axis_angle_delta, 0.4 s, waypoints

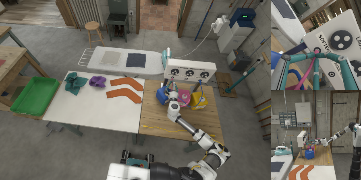R 741 -214 239, 98 -1 -18, 8 -87 49, 3, tips 0 -9 200, 4 2 198, -8 6 199. Base. Camera 47 2 1147, 52 8 -85, 15 -99 0

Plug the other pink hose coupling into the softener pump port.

position: 0.5 0.0 0.1; rotation: 0.85 -0.34 -0.40 0.1; gripper: 0.0; thumb: 0.0 0.6 -0.2; index: -0.3 -0.2 -0.1; middle: 0.7 -0.5 -0.3
base: 0.0 0.0 0.0
